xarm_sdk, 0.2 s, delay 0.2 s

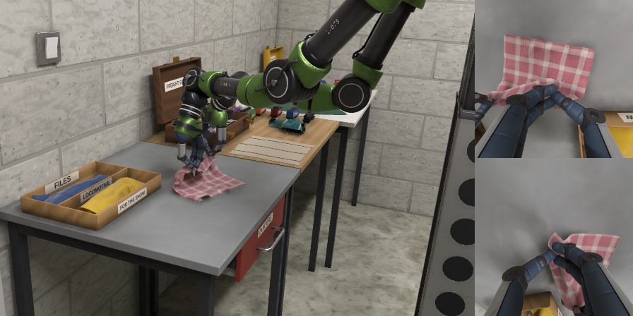R 628 -182 873, 4 12 -99, -98 20 -2, 0, tips 0 -6 145, 12 6 147, -12 6 146. L 613 -21 883, -5 -20 -98, 25 95 -21, 0, tips 0 5 145, 12 -4 146, -12 -4 147. Base. Camera 12 1216 1381, 33 -89 -33, -93 -37 5
right.set_servo_cartesian([628.4, -181.9, 873.1, -179.0, 7.0, -101.3])
right.set_gripper_position(0)
right.move_thumb(0.0, -6.0, 145.5)
right.move_index(11.5, 5.8, 147.0)
right.move_middle(-11.5, 5.5, 146.4)
left.set_servo_cartesian([613.0, -21.3, 883.5, -168.0, 0.3, 165.4])
left.set_gripper_position(0)
left.move_thumb(0.0, 4.9, 144.6)
left.move_index(11.5, -4.2, 146.3)
left.move_middle(-11.5, -4.0, 146.8)
base.move(0.0, 0.0, 0.0)

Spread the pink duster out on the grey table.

right.set_servo_cartesian([628.1, -181.7, 887.8, -179.0, 7.0, -101.3])
right.move_thumb(0.0, 10.4, 136.7)
right.move_index(11.5, -7.3, 141.2)
right.move_middle(-11.5, -7.0, 140.4)
left.set_servo_cartesian([612.8, -21.4, 898.3, -168.0, 0.3, 165.4])
left.move_thumb(0.0, -9.1, 137.3)
left.move_index(11.5, 6.5, 140.6)
left.move_middle(-11.5, 8.3, 140.0)
base.move(-0.1, 0.0, 0.0)
